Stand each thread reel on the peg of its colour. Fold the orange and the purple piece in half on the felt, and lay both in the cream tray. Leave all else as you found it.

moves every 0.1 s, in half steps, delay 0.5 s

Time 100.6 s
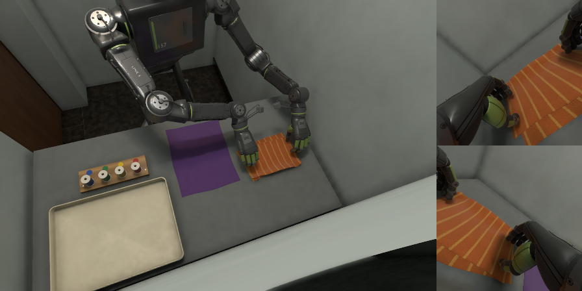C563 R552724351514597483537479410045t515517624i521576626m504577625r488577622l472579609e462664368 L601723369499597477476522595045t514483624i521424625m504423625r487423621l473421609e560695467

R498504502 L498504500
R498502500 L496502500
L496500502
hold
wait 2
L498498500t501501500
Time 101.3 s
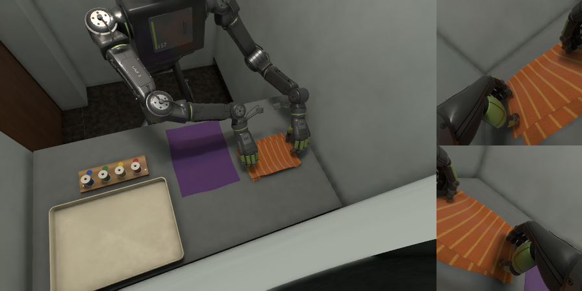C563 R552726351514597483537479410044t515517624i521576626m504577625r488577622l472579609e462664368 L601724368499597477476522595045t514483624i521424625m504423625r487423621l473421609e560695467

Rt500499501
L498500500
hold
Rt500499500 Lt501501501
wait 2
R494500497 L489500505
R487500493 L478500514
R481500488t500499500 L472502519
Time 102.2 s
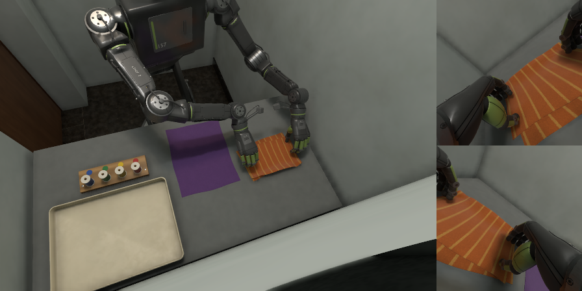C563 R552725351514597483537479410045t515517625i521576626m504577625r488577622l472579609e462664368 L601724368499597477476522595045t515483624i521424625m504423625r487423621l473421609e560695467

R477500487 L468502521t502502500
R481500490t498499499 L472502517t502503500
Lt502504500
R496500498t497499500
Rt497499500 Lt502505500
Rt497499500 Lt502505500
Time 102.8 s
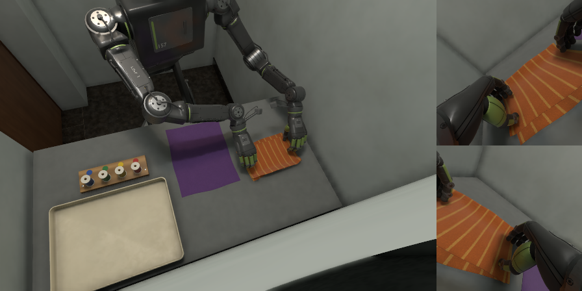C563 R550726349515597483537479410045t517517625i521576626m504577625r488577622l472579609e460664367 L597724371499597477476522595043t514481625i521424625m504423625r487423621l473421609e559697470

R496492500t497499500 L496492502
R496480500502498500500t497499500 L496478502502498500500t501505500
R498460498504498502500t498500500 L498454498504498502500
R501438494506498503500t501501500 L503432490506498503500t499499500
R508428481508496503500 L509426471508496503500t499497500
R516430460510496505500 L516434443510496503500
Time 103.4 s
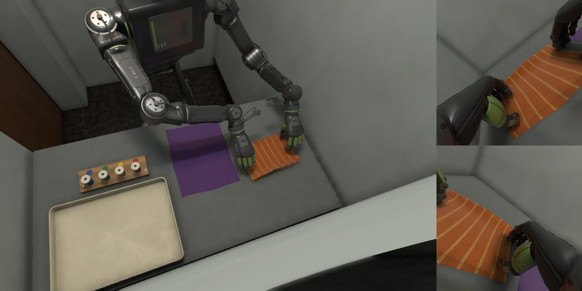C563 R548726348514597483537479410045t516516624i521576626m504577625r488577622l472579609e459664365 L595724372499597477476522595043t515482624i521424625m504423625r487423621l473421609e558698472

R522438444510496505500 L522446426510496503500
R524450442508496503500 L524458424510496501500
R522460450506496503500 L521466436508496501500
R514470463504498500500 L513474455506498501500
R508482481502500500500 L505484476
